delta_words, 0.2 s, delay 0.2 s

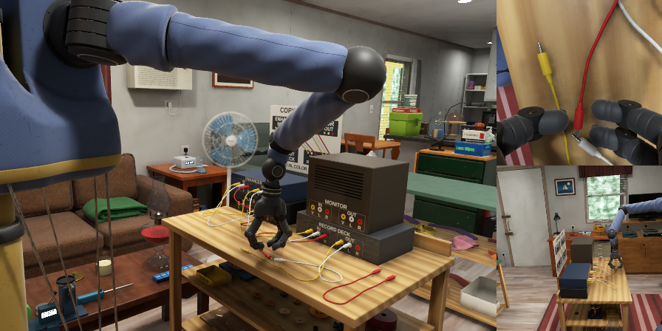R 74 490 1204, -5 100 -3, 88 6 47, 22, tips 0 -23 159, 15 21 160, -15 22 160. Base. Camera 1319, 1 18 98, 100 -3 0

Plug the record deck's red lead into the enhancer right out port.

R right 1 down 23 near 4 close 8t500505500i500495500m500496500 B500500500
